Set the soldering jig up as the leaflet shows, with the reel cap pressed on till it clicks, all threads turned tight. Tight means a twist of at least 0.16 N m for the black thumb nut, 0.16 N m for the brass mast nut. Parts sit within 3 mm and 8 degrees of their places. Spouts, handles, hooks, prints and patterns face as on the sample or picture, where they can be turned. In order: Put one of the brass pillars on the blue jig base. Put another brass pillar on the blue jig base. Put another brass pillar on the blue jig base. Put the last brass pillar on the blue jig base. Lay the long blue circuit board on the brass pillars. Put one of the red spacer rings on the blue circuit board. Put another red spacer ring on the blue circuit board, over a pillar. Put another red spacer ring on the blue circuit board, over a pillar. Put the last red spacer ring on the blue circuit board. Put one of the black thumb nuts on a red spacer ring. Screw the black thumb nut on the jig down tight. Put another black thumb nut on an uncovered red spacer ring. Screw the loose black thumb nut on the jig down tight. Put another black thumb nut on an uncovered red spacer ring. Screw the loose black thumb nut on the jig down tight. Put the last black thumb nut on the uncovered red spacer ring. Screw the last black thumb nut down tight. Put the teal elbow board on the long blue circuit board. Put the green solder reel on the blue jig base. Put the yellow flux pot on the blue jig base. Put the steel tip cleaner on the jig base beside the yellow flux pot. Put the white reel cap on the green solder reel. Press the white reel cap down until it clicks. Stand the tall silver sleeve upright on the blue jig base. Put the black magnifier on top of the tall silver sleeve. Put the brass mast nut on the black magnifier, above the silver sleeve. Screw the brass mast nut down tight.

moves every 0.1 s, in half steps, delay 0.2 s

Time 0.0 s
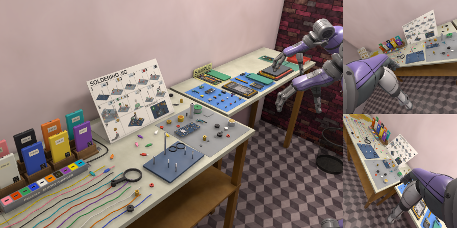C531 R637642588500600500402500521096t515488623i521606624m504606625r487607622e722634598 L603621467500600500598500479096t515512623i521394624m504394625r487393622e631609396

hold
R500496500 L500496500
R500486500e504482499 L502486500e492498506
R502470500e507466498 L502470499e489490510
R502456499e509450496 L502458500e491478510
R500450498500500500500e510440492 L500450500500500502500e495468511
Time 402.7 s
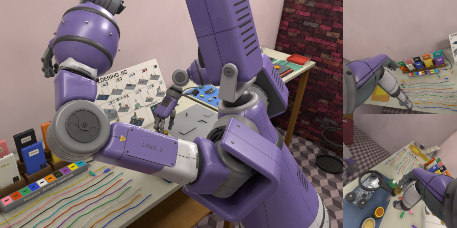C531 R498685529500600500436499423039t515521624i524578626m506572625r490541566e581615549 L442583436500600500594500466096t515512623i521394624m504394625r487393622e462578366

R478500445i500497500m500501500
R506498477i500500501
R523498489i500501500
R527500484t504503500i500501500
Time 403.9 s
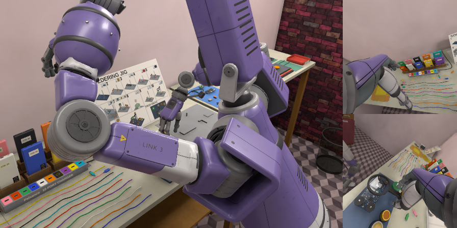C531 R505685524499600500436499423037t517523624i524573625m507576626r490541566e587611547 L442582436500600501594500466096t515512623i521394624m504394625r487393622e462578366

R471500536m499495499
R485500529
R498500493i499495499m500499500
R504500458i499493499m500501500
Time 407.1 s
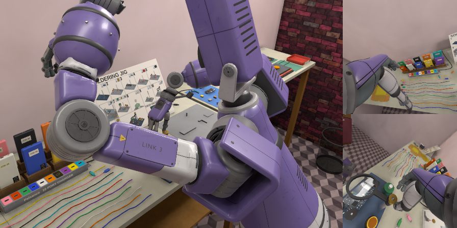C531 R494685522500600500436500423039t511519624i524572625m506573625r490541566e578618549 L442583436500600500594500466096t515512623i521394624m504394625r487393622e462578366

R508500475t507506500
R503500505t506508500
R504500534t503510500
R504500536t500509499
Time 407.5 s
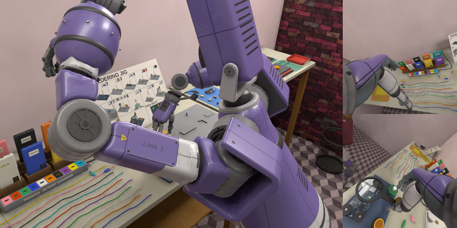C531 R498685519500600500436500423045t515514625i523573626m506573625r490541566e581616549 L442582436500600500594500466096t515512623i521394624m504394625r487393622e462578366

hold
R501500504t497499500
Rt497496500
R500500500500498500500t498499500i500497500m500498500
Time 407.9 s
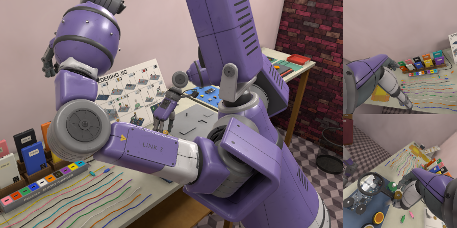C531 R499685524500600500436500423034t518524624i523573626m506573625r490541566e582615549 L442583436500600500594500466096t515512623i521394624m504394625r487393622e462578366

R502502500500484500500t499503500m500499500
R502502500500468500500t500512498i500494499m500495499r500500498
R500502500500444500500t500501500i500498500m500499500r500500501
R500500500500424500500m500499500r500500501
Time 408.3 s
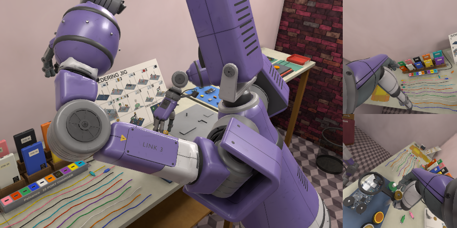C531 R499686524500600500439500421034t515523624i523571626m506572625r490541566e581616549 L442583436500600500594500466096t515512623i521394624m504394625r487393622e462578366

R498500500500414500500t499495501m500500501
R498500500500412498500i500501500
R500500500500412498500t500499500
R500500500502410500500e424526492
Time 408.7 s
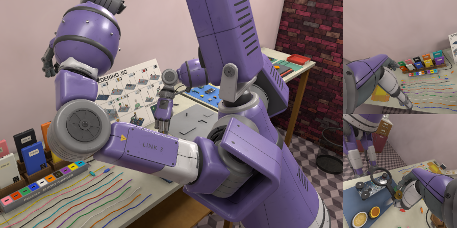C531 R499686524499600500483499402030t515525624i523569626m506570625r490541566e571623549 L442583436500600500594500466096t515512623i521394624m504394625r487393622e462578366

R500500500502410500500
R500500500502418499500t500503500i500497500m500497500
R500500500500446498500t500508500i500491500m500495500
Rt500510500i500492500m500495500
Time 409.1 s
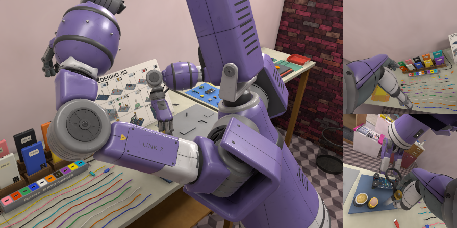C531 R499686524499600500543500410031t515524624i523570625m506570625r490541566e557629548 L442582436500600500594500466096t515512623i521394624m504394625r487393622e463578366

Rt500504500m500495500
Rt500498500i500499500m500495500
Rt501506499i500496499m500497499
Rt502520494i499490497m499492496r500500497
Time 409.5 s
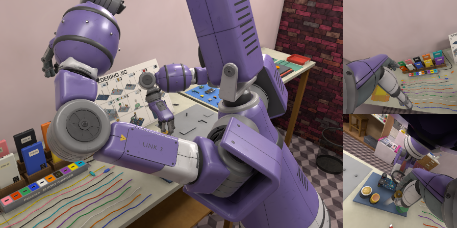C531 R499686524500600500563500423020t515529625i524563626m506565626r490541566e552631547 L442583436500600500594500466096t515512623i521394624m504394625r487393622e462578366

Rt503527491i498487496m499490495
R500500500500502500500t502525491r500500497
Ri498488496m500489496r500500497
Rr500500497
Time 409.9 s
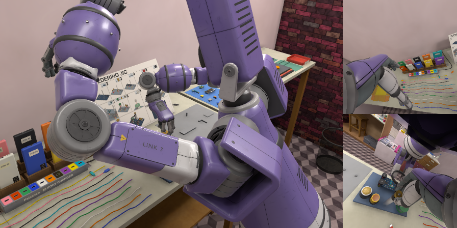C531 R499686524500600500563500423017t515531624i524562625m506563625r490541564e552631547 L442583436500600500594500466096t515512623i521394624m504394625r487393622e462578366

Rt502525491i498488496r500500497
R499500498500510500500i498487496m499488495r500500497
R499500498500522500500
R499500498500538500500t502527489i497487495r500501497
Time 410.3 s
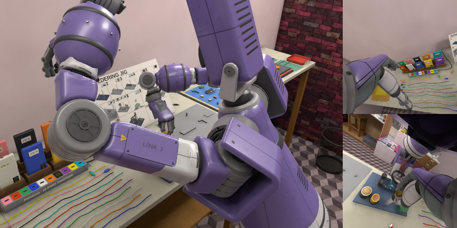C531 R499686524500600500563500422017t515531624i524561625m506563625r490541561e552631547 L442583436500600500594500466096t515512623i521394624m504394625r487393622e462578366

R499500498500550500500t503531487i497486494m500486493
R500500498500556500500t505533485i496484493m500485493
R499500498500558500500m500486493r500501499
R499500498500558502500t506530487i496486494m500487494
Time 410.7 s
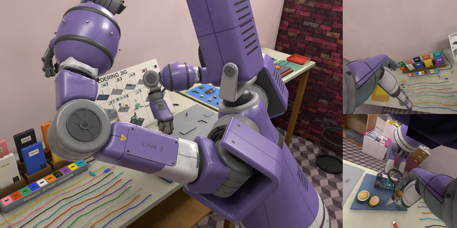C531 R499686524500600500542500409015t514531624i525561625m505562625r490541557e557630548 L442583436500600500594500466096t515512623i521394624m504394625r487393622e462578366

R499500498500560502500t506531486i497485494r499501499
R499498498500560500500t506533486i497483494m500486494
R499498498500558500500
R499500498500558502500t507533486
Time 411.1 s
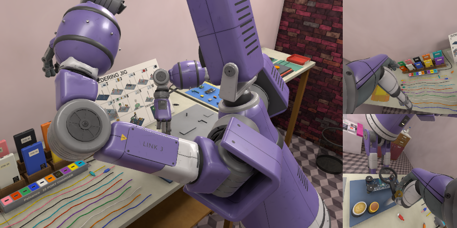C531 R499686524500600500502500400015t513531624i524561625m505562625r490542556e567626549 L442582436500600500594500466096t515512623i521394624m504394625r487393622e462578366

R497500497500560502500
R497498497500560502500t510533485m500486493
R496498499500558500500
R496498499500544500500t512533485
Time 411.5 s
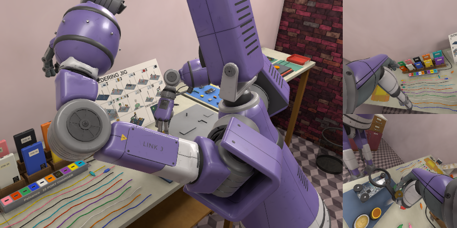C531 R499686524500600500461500408014t510532624i526559625m505562625r489543556e576621549 L442582436500600500594500466096t515512623i521394624m504394625r487393622e462578366

R496498499500530502500
R496498499500522502500t514533485i495485493m500485493
R496498499500520502500
R496500499502520500500
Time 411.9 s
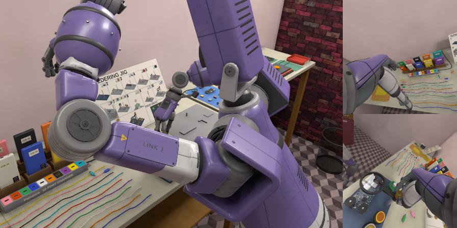C531 R500686524500600500434500425013t509532624i526558625m506562625r489543556e582615548 L442582436500600500594500466096t515512623i521394624m504394625r487393622e462578366

R496500499502520500500
R496498501500520500500t516533485
R500500500500494500500
hold
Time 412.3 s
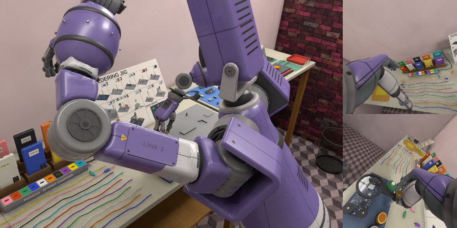C531 R500686524500600500425500434014t509532624i526558625m506562625r489543556e584613548 L442582436500600500594500466096t515512623i521394624m504394625r487393622e462578366

hold
Rt514534484i495484493
hold
R498500500500504500500
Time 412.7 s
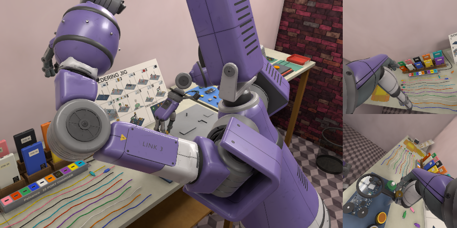C531 R500686524500600500427500432015t513531624i526559625m506563625r489543556e584613548 L442583436500600500594500466096t515512623i521394624m504394625r487393622e462578366

R496500499500514500500
R494500499500524500500
R494498499500534500500
R494498499500536502500
R494498499500524502500
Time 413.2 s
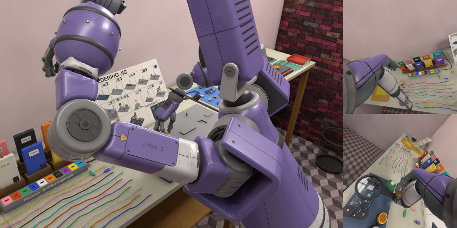C531 R499686524500600500421500438015t514531624i525559625m506563625r489543556e585612548 L442582436500600500594500466096t515512623i521394624m504394625r487393622e462578366

hold
Rt514535484i495483493
R498500500500500500500
hold
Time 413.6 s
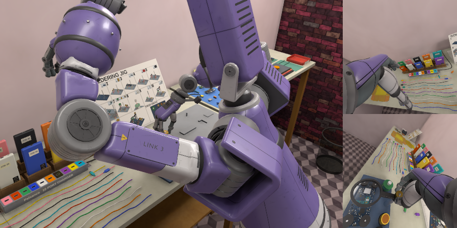C531 R499686524500600499412500452015t513531624i525559625m506563625r489543556e587610547 L443582436500600500594500466096t515512623i521394624m504394625r487393622e462578366

hold
Rt503530486i496486494m499484493
Rt491514493i498487495m499486494
R504502501500500500500
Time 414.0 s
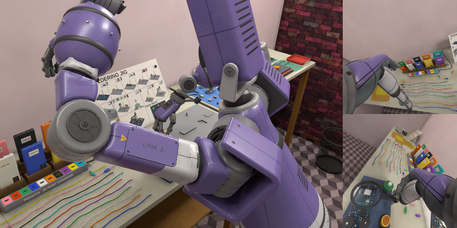C531 R499686522500600499413499451000t529550618i523555624m506559624r489543556e586611547 L442583435500600501594500466096t515512623i521394624m504394625r487393622e462578366

hold
Rt492514493i498485494m500488494
Ri497484494
Rt494514493
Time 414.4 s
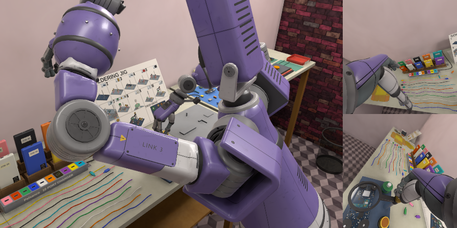C531 R498686522499600498412499452000t527551618i523557625m505556623r489543556e586611548 L442583436500600500594500466096t515512623i521394624m504394625r487393622e462578366

R509502506t493508496i497488495m500492496r500500501
R510500511502500499500t492490503i500502499m500504500r501499505
Rt489472506i501515501m500515502r500500507
R510500511t488466506i501516501m500518502r501498508
Rt486461506i501514501m500516501r500498506
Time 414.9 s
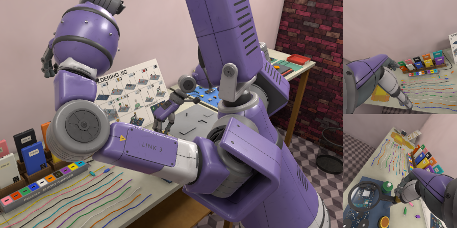C531 R498686522500600498412499452000t527551618i523559625m506558624r490542559e586611548 L442583436500600500594500466096t515512623i521394624m504394625r487393622e462578366

R505506515t484462504i500507500m500507500
Rt492485500m500501500
Rt499502500
Rt503509501i500499499
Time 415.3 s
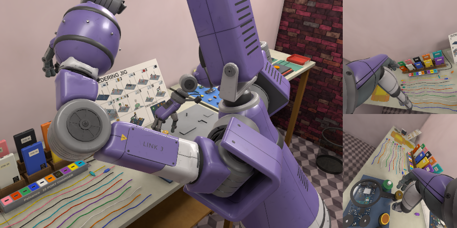C531 R499686524500600499412499452049t513512624i524574626m506575625r490540566e587610547 L442583436500600500594500466096t515512623i521394624m504394625r487393622e463578366

hold
hold
Rt501502500
hold
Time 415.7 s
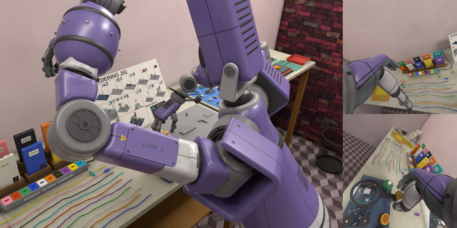C531 R499686524500600499412500452041t515518624i524574625m506574625r490540566e587610547 L442583436500600500594500466096t515512623i521394624m504394625r487393622e462578366

R500498500t500501500
R502486500
R501472502t500499500i500502500m500502500
R513460515t500493500i500508500m500507500
R529456534t500487500i500513500m500513500
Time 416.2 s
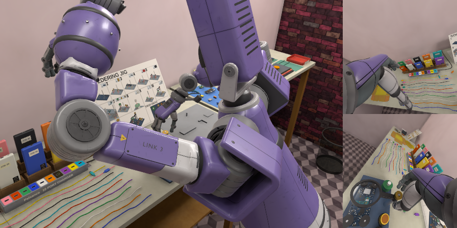C531 R500684524500600499412500452040t515520624i524574625m506574625r490540566e587610547 L442583436500600500594500466096t515512623i521394624m504394625r487393622e462578366

R542458549t500483500i500516500m500516500
R545466554t500484500i500515500m500515500
R546470558502500499500
R548472559
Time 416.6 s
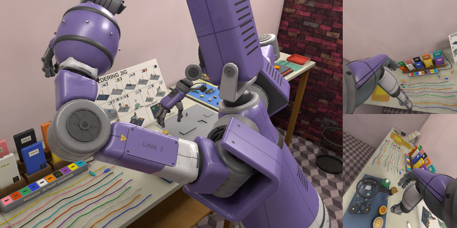C531 R506675531500600499412500452068t515506625i524589625m506589626r490540566e593602545 L442583436500600500594500466096t515512623i521394624m504394625r487393622e462578366

R548476557
R548478559
R539488551
R530498538
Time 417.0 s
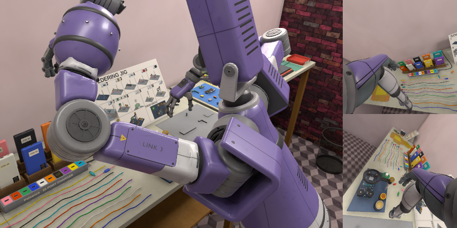C531 R517669544500600500412500452083t515498624i524596625m506596625r490540566e602594539 L442583436500600500594500466096t515512623i521394624m504394625r487393622e462578366

R516502520
R506502508
hold
hold
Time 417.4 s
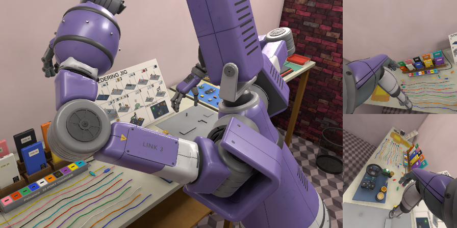C531 R521669549500600500412500452083t515498624i524596625m506596625r490540566e603594538 L442583436500600500594500466096t515512623i521394624m504394625r487393622e462578366

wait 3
R499500498
hold
R498500500
hold
hold
